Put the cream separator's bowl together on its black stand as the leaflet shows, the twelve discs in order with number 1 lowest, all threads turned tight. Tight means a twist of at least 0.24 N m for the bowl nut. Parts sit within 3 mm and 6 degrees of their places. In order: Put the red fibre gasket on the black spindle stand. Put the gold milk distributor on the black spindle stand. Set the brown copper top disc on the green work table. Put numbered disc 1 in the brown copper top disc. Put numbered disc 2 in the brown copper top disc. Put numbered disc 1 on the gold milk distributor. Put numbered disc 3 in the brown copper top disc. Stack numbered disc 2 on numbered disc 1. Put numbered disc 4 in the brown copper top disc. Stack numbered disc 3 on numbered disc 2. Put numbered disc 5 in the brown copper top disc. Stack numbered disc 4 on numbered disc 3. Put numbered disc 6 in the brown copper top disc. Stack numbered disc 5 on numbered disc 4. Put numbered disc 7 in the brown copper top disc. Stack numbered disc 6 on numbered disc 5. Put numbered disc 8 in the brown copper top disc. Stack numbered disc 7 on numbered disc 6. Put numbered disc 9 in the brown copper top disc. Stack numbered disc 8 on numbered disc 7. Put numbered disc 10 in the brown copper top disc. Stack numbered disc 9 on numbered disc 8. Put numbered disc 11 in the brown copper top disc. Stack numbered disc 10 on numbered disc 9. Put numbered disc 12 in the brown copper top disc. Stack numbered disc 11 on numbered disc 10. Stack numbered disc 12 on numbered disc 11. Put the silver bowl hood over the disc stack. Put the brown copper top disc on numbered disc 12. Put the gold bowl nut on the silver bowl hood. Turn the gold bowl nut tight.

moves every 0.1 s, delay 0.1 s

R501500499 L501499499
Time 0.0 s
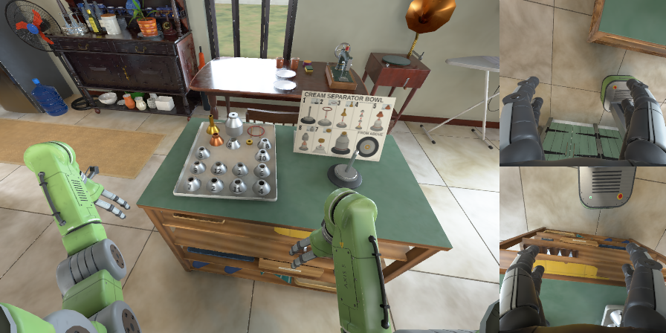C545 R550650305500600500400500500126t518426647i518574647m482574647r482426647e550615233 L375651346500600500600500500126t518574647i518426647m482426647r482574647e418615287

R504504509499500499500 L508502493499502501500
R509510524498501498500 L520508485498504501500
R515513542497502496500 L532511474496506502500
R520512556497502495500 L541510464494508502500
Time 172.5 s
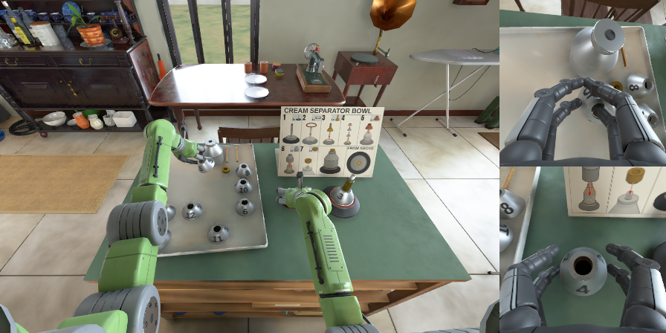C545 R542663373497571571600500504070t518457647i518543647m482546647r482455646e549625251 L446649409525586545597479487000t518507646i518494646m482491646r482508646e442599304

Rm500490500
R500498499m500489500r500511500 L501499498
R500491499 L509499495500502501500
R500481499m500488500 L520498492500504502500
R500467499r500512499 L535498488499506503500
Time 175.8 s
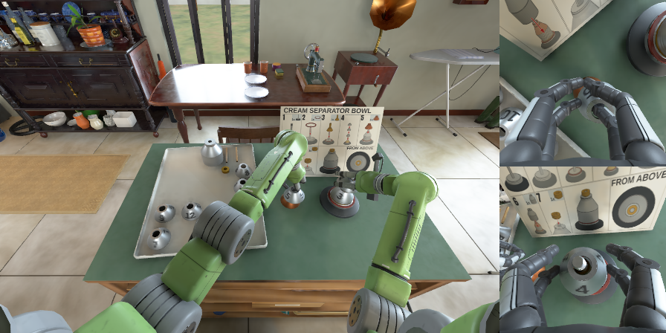C545 R590639370485570570598517504070t518457647i518543647m482545646r482455647e562621263 L541654376518596521576500435000t518507646i518494646m482492646r482508646e487595298

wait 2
R498498499m500476497r500525496 L498499498
Lt500497499i500504498
hold
Rm500475497r500526496
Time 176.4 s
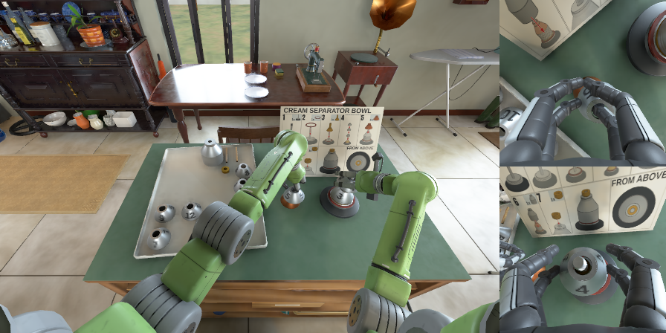C545 R590639370485569570598517504070t518457647i518543647m482545646r482455646e562621263 L541654376518596521576500435000t518507646i518494646m482492646r482508646e487596298

hold
R499500499 Lt500499499i500502499m500501499r500498499
R499502499500500501500m500474496r500527496 L498499499t500506500i500495500m500496500r500504500
R499504500 L498500500t500513501i500486501m500489501r500512501
R499503499 Lt500515501i500484501m500486501r500515501
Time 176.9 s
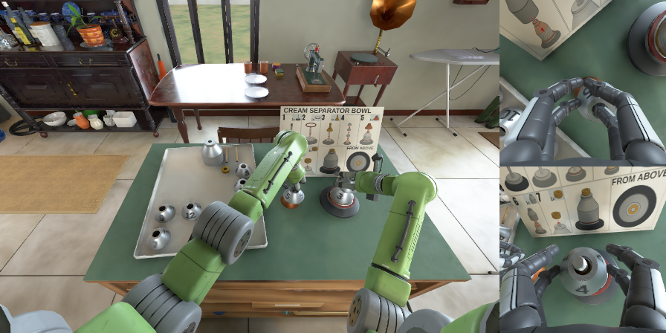C545 R590640370484569570598518504070t518457647i518543647m482545646r482455646e562621263 L541654376518596521576500435007t518513646i518489646m482488646r482512646e487596298

R498502499m500473496 L499501499r500513501
R497502499r500528495 Lr500509500
R496502499 Lm500498500r500503500
Rm500472496 Lr500499500
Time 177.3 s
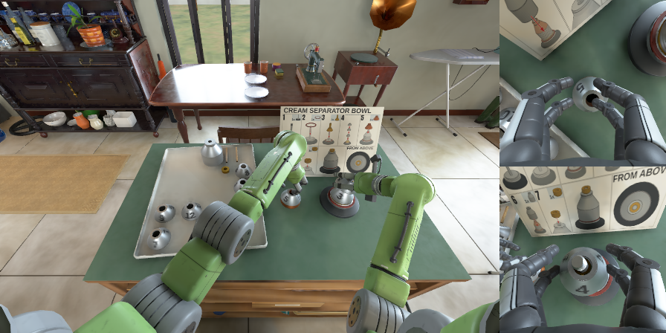C545 R589642370484569570598518504070t518457647i518543647m482545646r482455646e561622263 L541654376518596521576500435029t518523647i518478647m482477647r482525647e487596298

R497501499r500529495 L500495496r500498500
R498503499 L502488492
R499505498501500498500m500471495 L503481490
R500507498501500493500r500529495 L503477491
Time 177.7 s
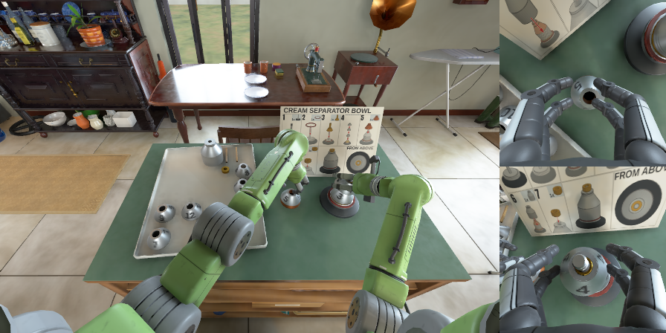C545 R589643370485569570598517504070t518457647i518543647m482545647r482456646e561623262 L542650374518596521576500435030t518523647i518477647m482477647r482523647e487595297

R500509499501500489500m500470495 L501481493
R500513499500500487500 L500489497
R500516499500500490500r500530495e494512495 Le501503501
R500515500m500469495
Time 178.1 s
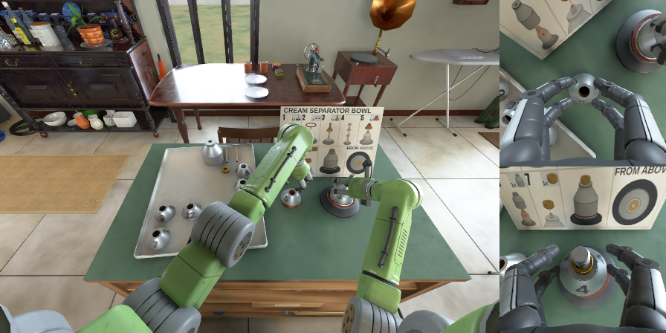C545 R590649370496571571600502504070t518457647i518543647m482545647r482456646e558626260 L542645373518596521576500435030t518523647i518477647m482477647r482523647e488593296

R500513500501501498500
R499510499m500469494
R498506498m500468494r500531495
R499502498500500500500 L498499498
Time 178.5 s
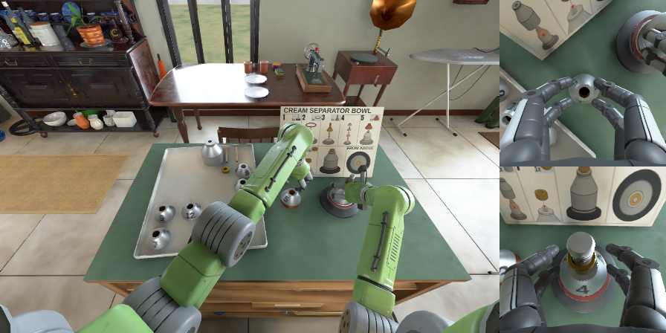C545 R590653370497570571600500504070t518457647i518543647m482545646r482456646e557628259 L542645373518596521576500435030t518523647i518477647m482477647r482523647e487593296

hold
R499500499m500467494r500532495
hold
hold
hold
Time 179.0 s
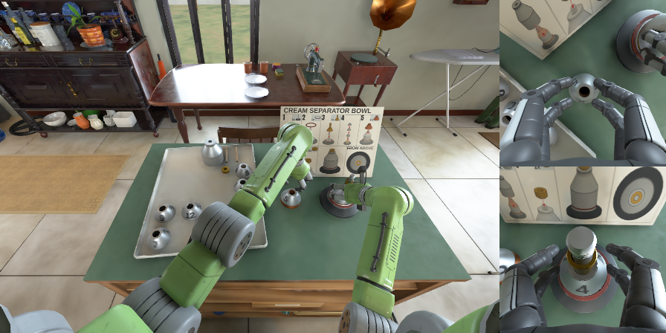C545 R590654370497570571600500504070t518457647i518543647m482545646r482456647e557628259 L542645373518596521576500435030t518523647i518477647m482477647r482523647e487593296

Rt500494500i500506500m500472495r500527496 L495490498
Rt500489500i500511500m500478498r500521499 L488484496501500499500
Rt500484500i500516500m500485501r500513501 L472490494501499495500
R499497499m500488502r500510502 L456504490501498491500
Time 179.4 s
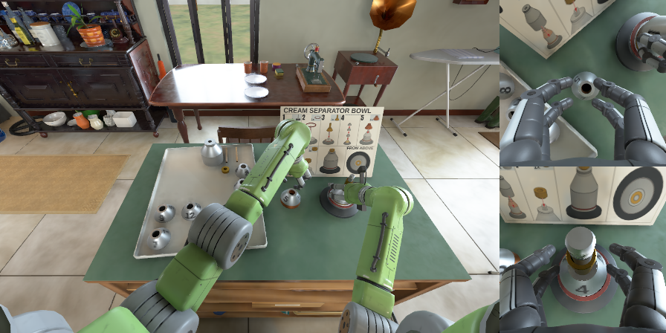C545 R589654370497570571600500504091t518446647i518553647m482545647r482455647e557628259 L537642372520595522576499435030t518523647i518477647m482477647r482523647e483595294

R498489499m500491502r500508502 L445511489501497490500
R498479499m500494501r500506501 L442514488501497490500
R499464499m500497501r500503501 L442515488500497490500
R499453499m500499500r500500501 L443515488500497490500
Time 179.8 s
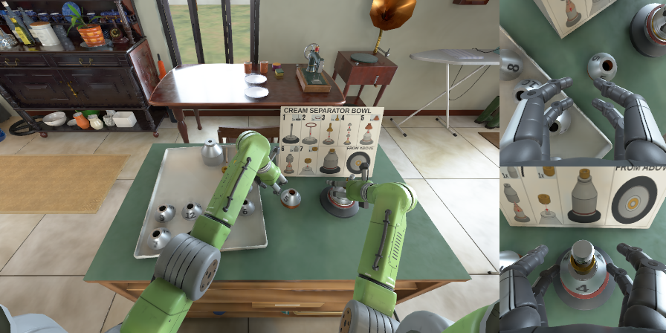C545 R590646370497570571600500504104t518440647i518560647m482546649r482454649e558626260 L516647368533591525578489438030t518523647i518477647m482477647r482523647e467606282

R496445500m500502500r500497500 L445514489501497490500
R490447500m500504499r500495499 L449515490501498490500
R476455500m500507499r500494498 L463517492501499493500
R462467501m500510498r500491498 L479517496500499497500
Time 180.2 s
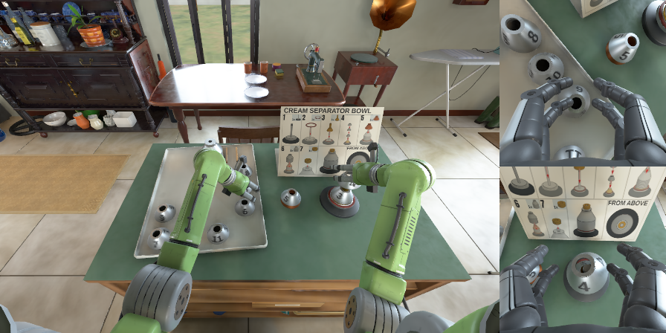C545 R586626371497570571600500503104t518440647i518560647m482550648r482449649e559619265 L496653365544586527577479440030t518523647i518477647m482477647r482523647e456613273

R451480502m500509498r500491498 L491512498
R447490502m500507499
R444494502
R444495502
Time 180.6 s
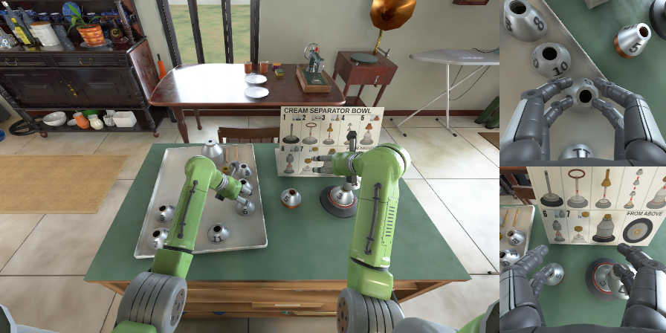C545 R564620372498570571600500503104t518440647i518560647m482559647r482441647e553617263 L494656364544586527578479441030t518523647i518477647m482477647r482523647e455614272

R445499501
R449508501r500499500
R461525501
R476542501
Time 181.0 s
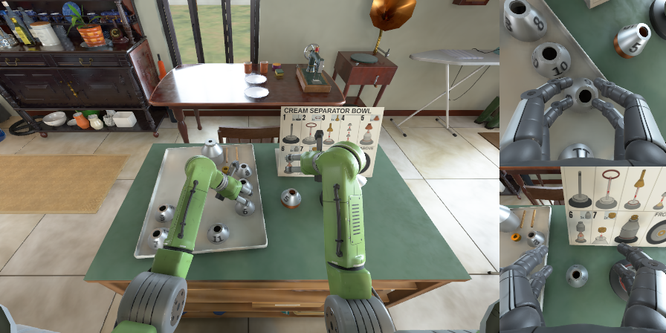C545 R545624373498570571600500503104t518440647i518560647m482560647r482440647e549619262 L494656364544586527578479441030t518523647i518477647m482477647r482523647e455614272

R489552500
R497553499
R501554498
R501550498
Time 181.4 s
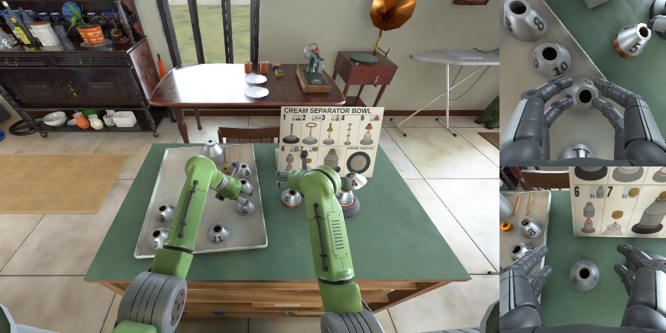C545 R541646373497571571600500504104t518440647i518560647m482560647r482440647e548626256 L494656364544586527578479441030t518523647i518477647m482477647r482523647e455614272

R500540498
R500527499
R500513499
R500504499
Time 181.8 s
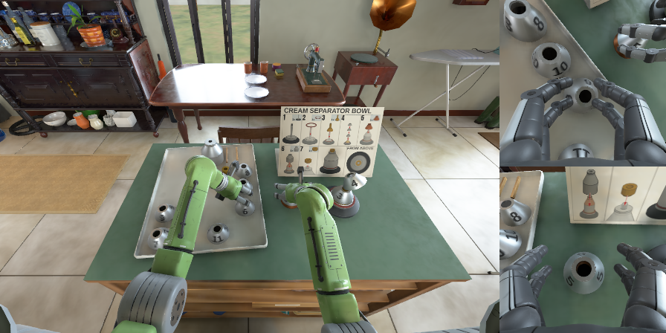C545 R542658373497570571600500504104t518440647i518560647m482560647r482440647e549629253 L494656364544586527578479441030t518523647i518477647m482477647r482523647e455614272

hold
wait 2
R500504499t500506500i500495500m500496500r500505500 L499505504t500494500i500506500m500505500r500495500
R501509499500500499500 L498511508
R501512499i500495500 L496515511t500494500i500506500m500505500r500495500
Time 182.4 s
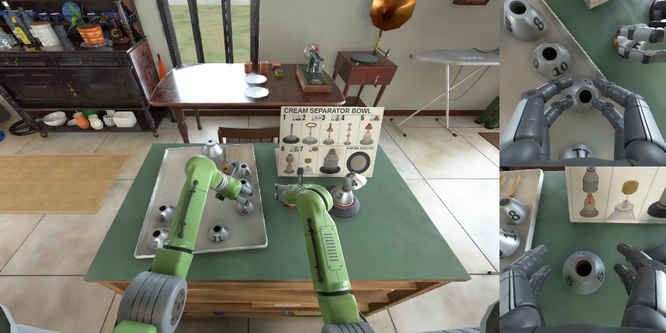C545 R542659373497570571600500504098t518443647i518557647m482558647r482442647e549630253 L494657366544586527578479441024t518520647i518480647m482479647r482521647e455615274

R501511499i500496500m500496500r500504500 L495515512t500494500i500506500m500505500r500495500
R500506499t500501500m500496500 L496509508t500494500i500506500m500505500r500495500
Rt500502500 L498503502t500494500i500506500m500505500r500495500
Rt500501500i500496500m500497500r500504500 Lt500494500i500506500m500505500r500495500
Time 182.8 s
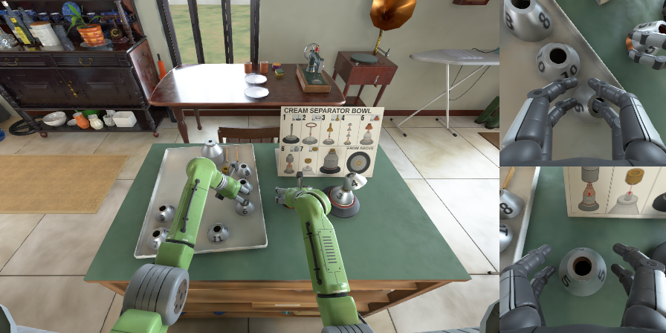C545 R542663373498570571600499504091t518446647i518553647m482553647r482447647e549630252 L493662370544586527578479441009t518512647i518487647m482485647r482515647e455615276

R500499498t500501500i500496500m500497500r500504500 Lt500494500i500506500m500501500r500499500
Ri500499500m500499500r500501500 Lt500494500i500506500m500499500
Ri500502500m500501500r500498500 Lt500498498i500504498m500505498r500495498
Lt500494496i500510494m500513495r500487495
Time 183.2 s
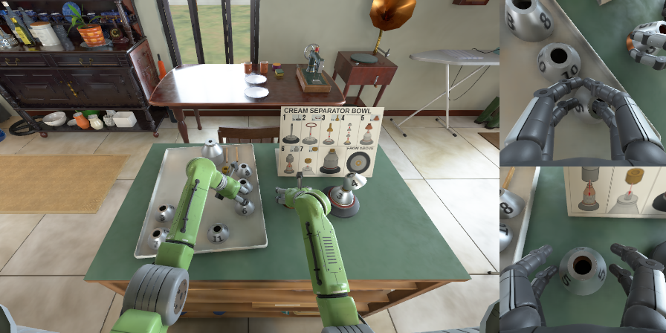C545 R542663373498570571600499504087t518447647i518550647m482551647r482450647e549631253 L492662370544586527578479441000t518506647i518492648m482486647r482514647e455616276

Lt500494496i500511494m500514495r500486495
Lt500498499i500503498m500503499r500497499
hold
hold
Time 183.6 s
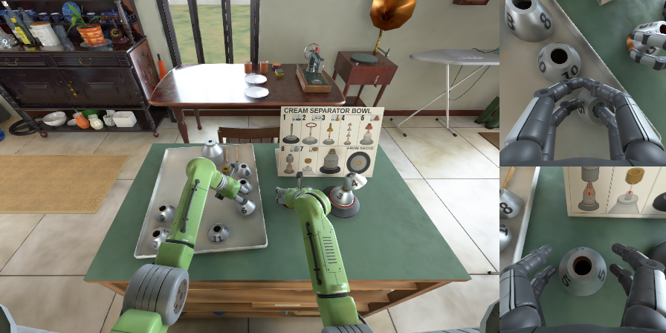C545 R542663373498570571600499504089t518447647i518552647m482552647r482448647e549631252 L492662370544586527578479441000t518506646i518494646m482492645r482509645e455616276

L501500499
Lr500498499
hold
hold
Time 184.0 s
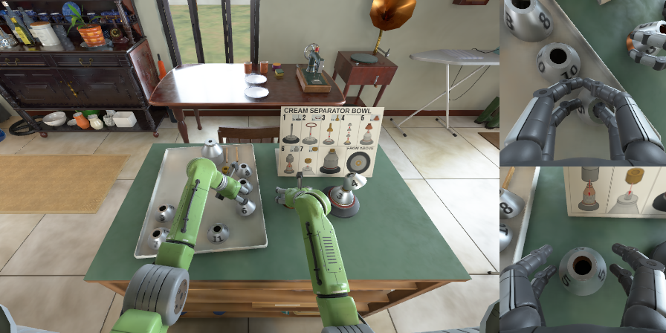C545 R542663373498570571600499504089t518447647i518552647m482552647r482448647e549631252 L493663370544586527578479441000t518506646i518493646m482491645r482509645e455616276

Rt500506500i500495500m500495500r500505500
Rm500491500
R499500499i500495500m500496500r500505500
Rt500502500i500495500m500496500r500505500
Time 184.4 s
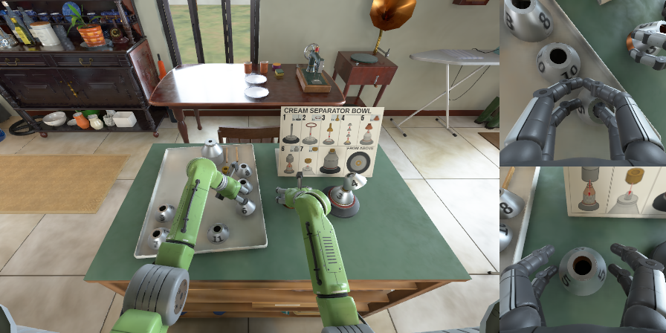C545 R542663373498570571600499504080t518452647i518548647m482547647r482451647e549631252 L493662370544586527578479441000t518506646i518493646m482491645r482509645e455616276

Ri500495500m500500499r500505500
Rt500502500r500500499
Rt500503500r500499500
Rt500503500r500499500
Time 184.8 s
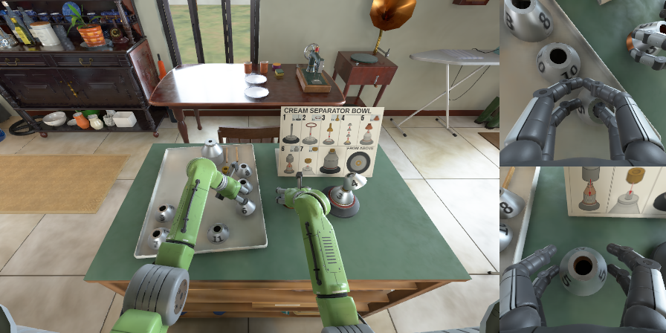C545 R542663373498570571600499504073t518454647i518543647m482547646r482453646e549631252 L493662370544586527578479441000t518506646i518493646m482491645r482509645e455616276

Rt500501500i500496500m500495501r500505501
Rr500506500
Rt500501500i500495500m500494500r500507500
Ri500497500 Lt500499499i500503499
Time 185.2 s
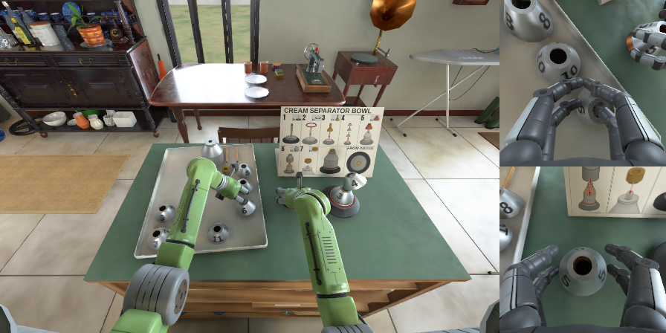C545 R542663373498570571600499504068t518456647i518540647m482546647r482453647e549631252 L493662370544586527578479441000t518506646i518493646m482491645r482509645e455616276

hold
Ri500505500m500497500r500504500
Ri500505500m500496500 Lt500498500
Rm500495500r500505500 Li500503499
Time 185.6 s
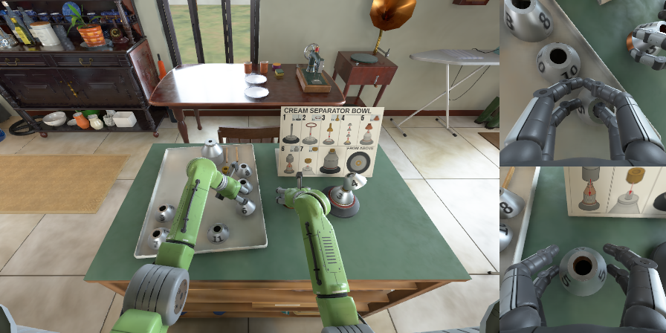C545 R542663373498570571600499504068t518457647i518541647m482546646r482453647e549631252 L493662370544586527578479441000t518507646i518493646m482491645r482509645e455616276

Rr500506500
Rm500494500 Lt500498499
Rm500493500r500507500
R500494499r500508500
R500485499m500492500
R500472499r500509500 L500494499
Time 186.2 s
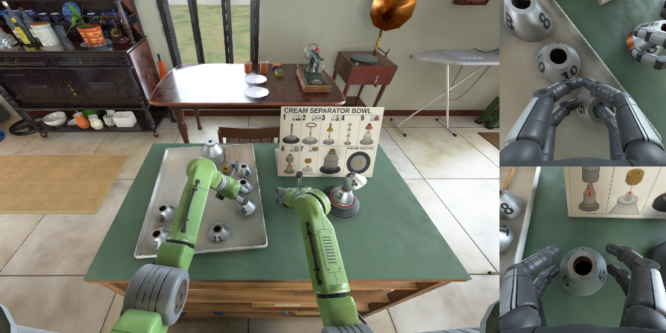C545 R542661373498570571600499504070t518457647i518543647m482546646r482454647e549630253 L493662370544586527578479441000t518506646i518493646m482491645r482509645e455616276

R500460499m500491500 L501486499
R500451499m500490500r500510499 L507476500500501500500t500498499
R500446499 L517467501500501501500
R502445499m500489500r500511499 L530468503500501504500
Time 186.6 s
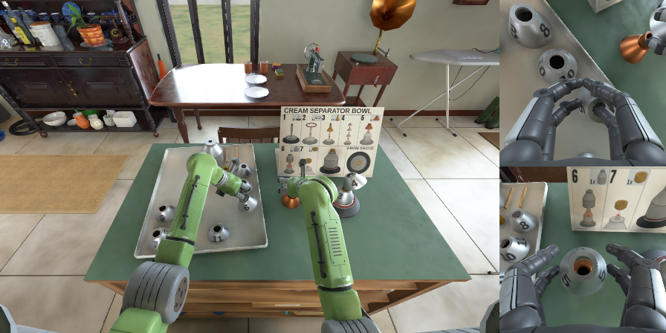C545 R542642373498570571600499504070t518457647i518543647m482546646r482454646e548625256 L496654370544586527577479440000t518506646i518493646m482491645r482509645e456612278

R508446499 L543478506499502508500
R520453499499500502500m500488500r500512500 L551489507498503510500
R534463498499500504500m500487500 L553493507499503511500
R546476497500500505500 L554495507499502510500
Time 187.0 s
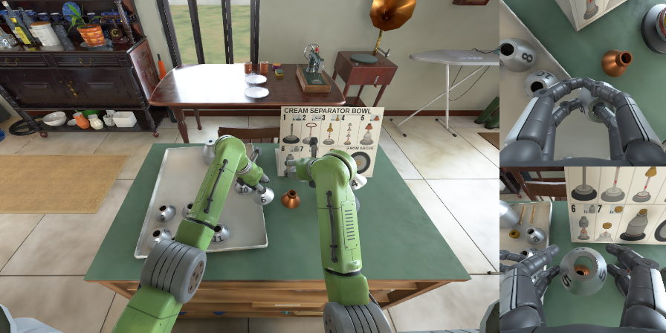C545 R549623373496571571600502504070t518457647i518543647m482546647r482454647e550618261 L515648373533591524577488438000t518506646i518493646m482491645r482509645e467604286

R552488496500500506500m500486499r500513499 L554495506499502510500
R554496496500500506500r500514499 L551495506500502509500
R555498496500500506500m500486499 L544495505500502508500
R554499496500500506500m500485499r500515499 L534500504500501506500
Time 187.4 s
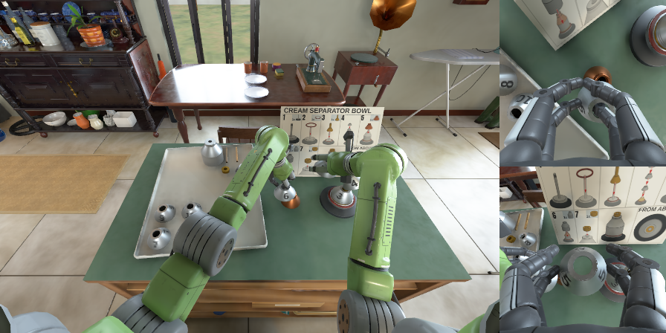C545 R571621371490570571599511504070t518457647i518543647m482545647r482454647e556615263 L535647375521595521576498436000t518506646i518493646m482491645r482509645e482594296

R552501496499500506500 L522507502500501503500
R542511497499501504500r500516499 L511514501
R526524497500501502500m500484499 L502516500501500500500
R511533498m500484498r500517498 L498513499
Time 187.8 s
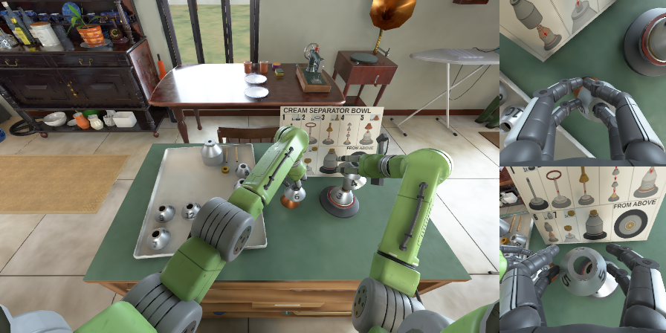C545 R588626370485570570598518504070t518457647i518543647m482545647r482454647e562614265 L541652376518596521576500435000t518506646i518493646m482491645r482509645e487593298

R502531498m500483498 L498506498
R500526498r500518498
R500522498m500482498
R499519498r500516499
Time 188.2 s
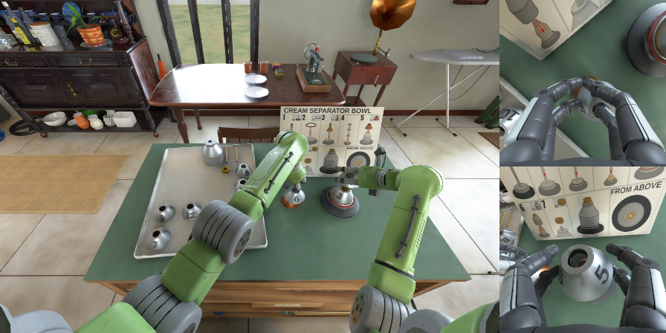C545 R590637370485570570598517504070t518457647i518543647m482534646r482466645e562619263 L541653376518596521576500435000t518506646i518493646m482491645r482509645e487594298

R499507499m500503501r500497501
Rm500512502r500495501
Rm500513501r500489501
Rr500491500
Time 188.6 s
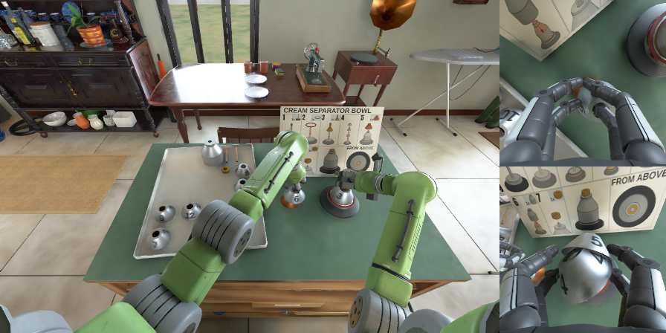C545 R590639370485570570598517503071t518457647i518544647m482539647r482464646e561620262 L541653376518596521576500435000t518506646i518493646m482491645r482509645e487594298

Rm500504500r500493500
hold
hold
hold
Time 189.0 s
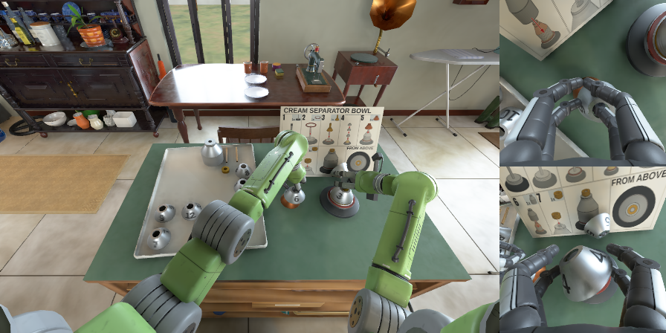C545 R590639370485570570598517503071t518457647i518543647m482543647r482458646e561620263 L541653376518596521576500435000t518506646i518493646m482491645r482509645e487594298

hold
L498499499
hold
L498498499
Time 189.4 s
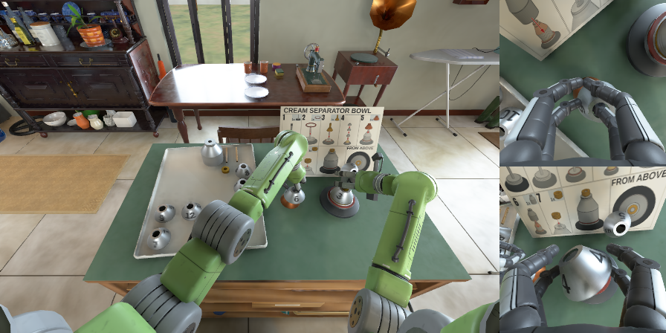C545 R590639370485570570598517503071t518457647i518543647m482543647r482457646e561620263 L541653376518596521576500435000t518506646i518493646m482491645r482509645e487594298

hold
hold
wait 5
L498491499
L495483499
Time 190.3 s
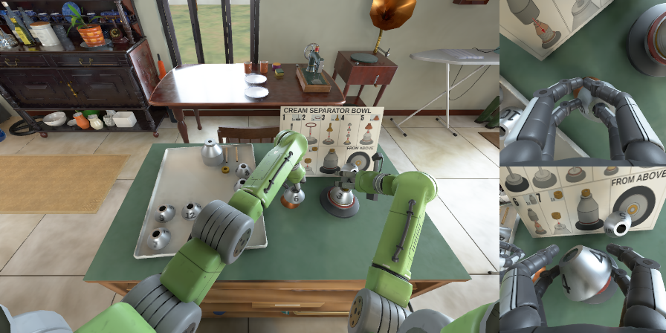C545 R590639370485570570598517503071t518457647i518543647m482543647r482457646e561620263 L541653376518596521576500435000t518506646i518493646m482491645r482509645e487594298

L482481499
L467486498
L455492498
L450496499
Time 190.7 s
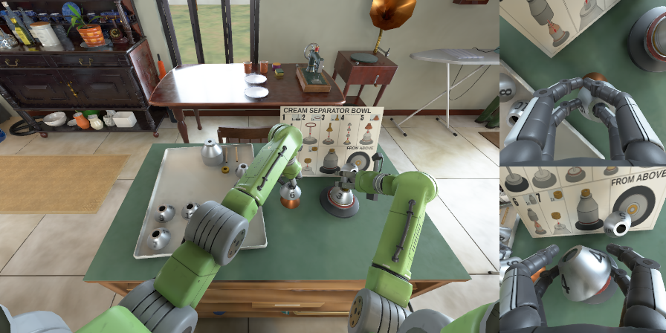C545 R589639370485570570598517504071t518457647i518543647m482543647r482457646e561620263 L532647376518596522576500435000t518506646i518493646m482491645r482509645e480594295

L449499499
L453500499
L464501498
L475500499
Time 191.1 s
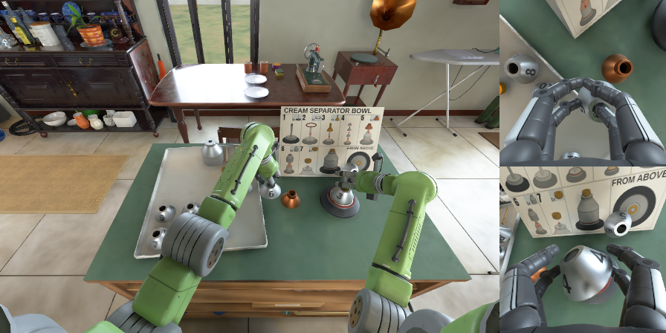C545 R590639370485570570598517504071t518457647i518543647m482543647r482457646e562620263 L513646376519596522576500435000t518506646i518493646m482491645r482509645e471597292

L487499499
L494499499
Re502510504 Le502512505
Le502512505
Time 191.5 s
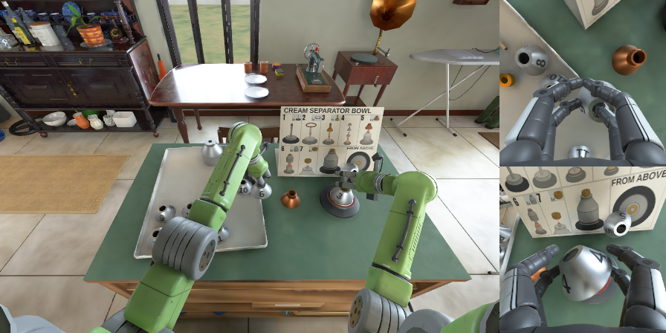C545 R590639370485570570598517503071t518457647i518543647m482543647r482457646e562621263 L508646376518596522576500435000t518506646i518493646m482491645r482509645e469598292

hold
hold
hold
Rt500497500i500502500m500503500r500497500
Rt500492500i500508500m500508500r500491500
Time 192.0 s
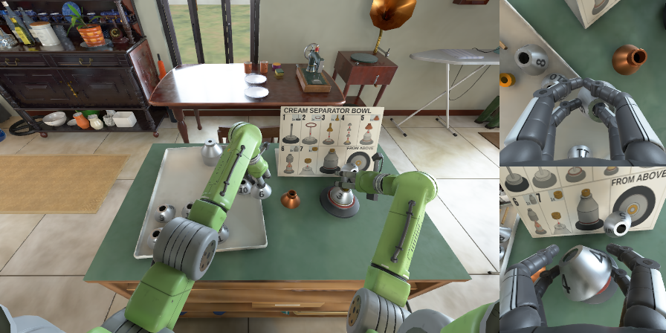C545 R590639370485570570598517503071t518456647i518544647m482543647r482457646e562622263 L508646376518596521576500435000t518506646i518493646m482491645r482509645e469598292

Rt500487500i500513500m500514500r500486500
Ri500511500m500511500
Rt500494500
hold
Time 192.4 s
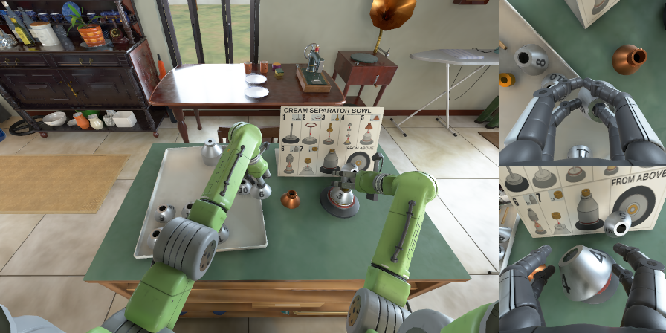C545 R590639370485570570598517503096t518444647i518556647m482556647r482444646e562622263 L508646376518596521576500435000t518506646i518493646m482491645r482509645e469598292

hold
hold
R499499499500499499500
R499498499497495497500
R498497499494491495500
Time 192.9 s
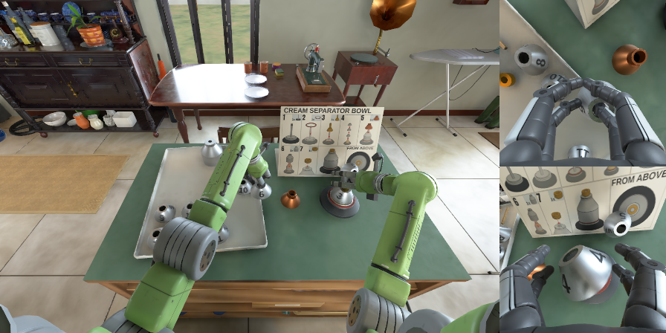C545 R590639370485570570599517504097t518443647i518556647m482556647r482443646e562622264 L508646376518596521576500435000t518506646i518493646m482491645r482509645e469598292

R498496500492488494500
R498497500491487493500
R499497500490486492500
R499496499490486492500
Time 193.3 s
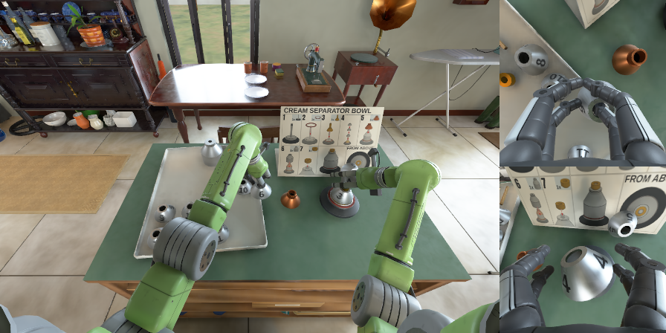C545 R589639370481579558598509520097t518443647i518556647m482556647r482443646e566616272 L508646376518596521576500435000t518506646i518493646m482491645r482509645e469598292

R498495499490485492500
R497496499490485492500
R497496500490486492500
R498497500490486492500
